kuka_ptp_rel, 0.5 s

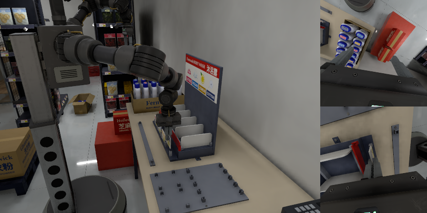R joints 85 61 -113 107 -64 -10 56, 426 -434 90, -1 0 -100, -98 22 1, 3. L joints -39 142 51 103 -78 36 145, 495 343 449, 0 0 -100, 0 100 0, 110. Torso joints 791. Base. Camera 25 -1207 607, 39 84 -38, 90 -43 -1

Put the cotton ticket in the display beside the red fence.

R: PTP_REL {A1 -1.05, A2 -1.08, A3 0.44, A4 -1.05, A5 0.35, A6 -0.20, A7 0.06}
R: GRIP(0.3)
L: PTP_REL {A1 -0.46, A2 -0.08, A3 -0.11, A4 -0.10, A5 0.27, A6 -0.33, A7 -0.04}
SET_torso({t1 2.8})
